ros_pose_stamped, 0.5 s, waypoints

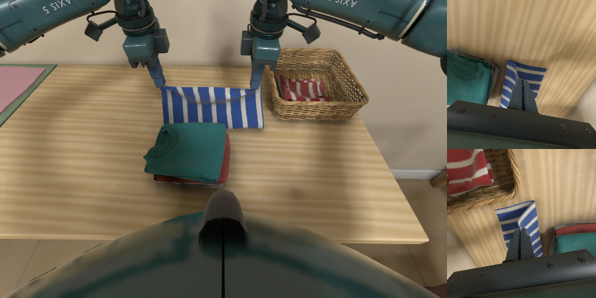R 543 -76 127, 8 5 -100, -100 2 -8, 2. L 548 154 128, 6 -6 -100, 100 0 6, 2. Base. Head 0 52. Camera 104 0 426, 62 0 -79, 0 -100 0
right_pose: {position: {x: 0.5426, y: -0.0763, z: 0.1265}, orientation: {x: -0.699, y: 0.714, z: -0.010, w: 0.047}}
right_gripper: {position: 0.0017}
left_pose: {position: {x: 0.5478, y: 0.1538, z: 0.1276}, orientation: {x: 0.707, y: 0.705, z: -0.001, w: 0.044}}
left_gripper: {position: 0.0021}
base: {forward: 0.0000, left: 0.0000, turn_left: 0.000}
head: {pan: -0.001, tilt: 0.906}

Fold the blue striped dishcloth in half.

right_pose: {position: {x: 0.5814, y: -0.0848, z: 0.0904}, orientation: {x: -0.692, y: 0.721, z: -0.026, w: 0.029}}
right_gripper: {position: 0.0000}
left_pose: {position: {x: 0.5909, y: 0.1461, z: 0.0922}, orientation: {x: 0.714, y: 0.698, z: 0.007, w: 0.047}}
left_gripper: {position: 0.0050}
head: {pan: 0.001, tilt: 0.906}
